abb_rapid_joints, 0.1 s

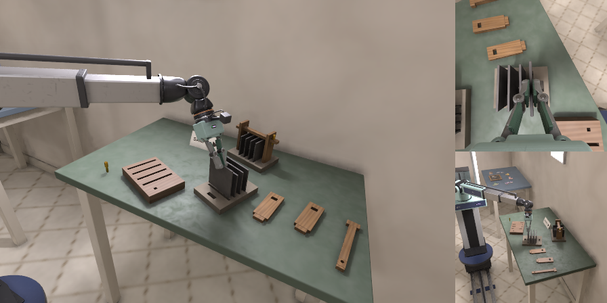R joints -45 88 159 159 -32 -75 71, 726 501 970, 53 -20 -82, -37 -93 -1, 5. Torso joints 688. Base. Camera 970 -73 1370, -32 81 -50, 91 41 9
MoveAbsJ [-44.5,88.5,159.4,159.4,-32.2,-74.9,71.2], vmax, fine, tool0;
g_MoveTo 5.4;
Set_torso [688.3];
Set_base [0.0,0.0,0.0];

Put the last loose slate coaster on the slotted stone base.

MoveAbsJ [-44.5,88.3,159.4,159.4,-32.2,-74.7,71.3], vmax, fine, tool0;
g_MoveTo 0.0;
